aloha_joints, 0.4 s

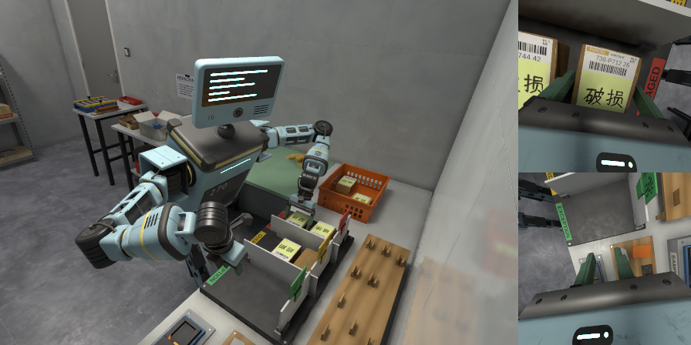R joints 111 66 -64 102 -70 100 -53, 465 -332 290, -2 34 -94, 100 7 0, 34. L joints 126 60 -124 133 -98 49 -15, 359 193 71, 2 -34 -94, -100 -6 0, 103. Torso joints 417. Base. Camera 852 -727 885, -54 69 -48, 77 64 4
[2.203, 1.045, -2.168, 2.320, -1.709, 0.856, -0.267, 0.94, 1.938, 1.153, -1.116, 1.774, -1.222, 1.752, -0.930, 0.31, 0.417, 0.000, 0.000, 0.000]

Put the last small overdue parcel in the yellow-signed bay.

[2.393, 1.122, -2.095, 2.379, -1.479, 1.009, -0.335, 0.94, 1.938, 1.152, -1.116, 1.774, -1.223, 1.751, -0.929, 0.31, 0.417, 0.000, 0.000, 0.000]
